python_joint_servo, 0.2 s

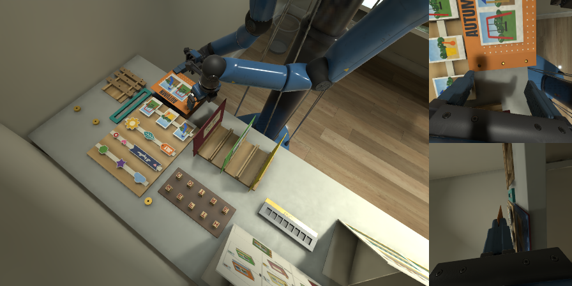R joints 88 -12 57 -86 87 -48, 308 -382 47, 100 -5 1, 1 -5 -100, 1. L joints -49 14 81 12 -85 129, 362 -173 88, -4 -26 -97, -99 16 0, 94. Torso joints 796. Base. Camera 759 201 788, -38 -26 -89, -69 72 8
right.servo_j([1.538, -0.214, 0.993, -1.507, 1.523, -0.846])
right.gripper.move(0.001)
left.servo_j([-0.849, 0.240, 1.407, 0.203, -1.480, 2.259])
left.gripper.move(0.094)
torso.move(0.796)
base.move(0.000, 0.000, 0.000)

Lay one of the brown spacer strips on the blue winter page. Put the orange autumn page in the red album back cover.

right.servo_j([1.532, -0.206, 0.973, -1.501, 1.520, -0.857])
right.gripper.move(0.000)
